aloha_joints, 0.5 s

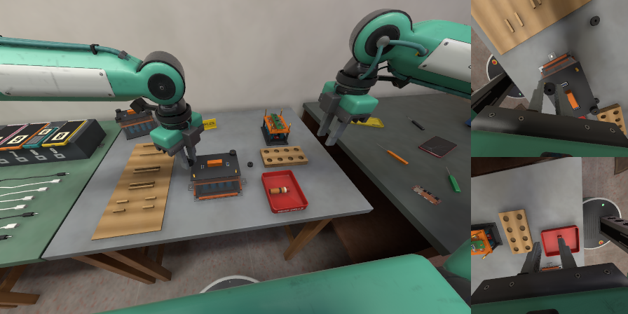R joints 129 64 -103 122 -63 100 -31, 429 -298 204, 0 0 -100, -100 0 0, 31. L joints 120 30 -100 118 115 -83 136, 441 69 153, 0 0 -100, 78 -62 0, 19. Torso joints 523. Base. Head -8 45. Camera 135 -13 457, 70 -10 -71, -14 -99 0
[2.097, 0.528, -1.749, 2.061, 2.009, -1.450, 2.366, 0.18, 2.252, 1.109, -1.792, 2.137, -1.108, 1.744, -0.541, 0.28, 0.523, 0.000, 0.000, 0.000, -0.144, 0.779]

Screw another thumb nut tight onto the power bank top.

[2.132, 0.514, -1.761, 2.086, 2.040, -1.420, 2.594, 0.00, 2.252, 1.109, -1.792, 2.137, -1.108, 1.744, -0.541, 0.28, 0.523, 0.000, 0.000, 0.000, -0.142, 0.779]
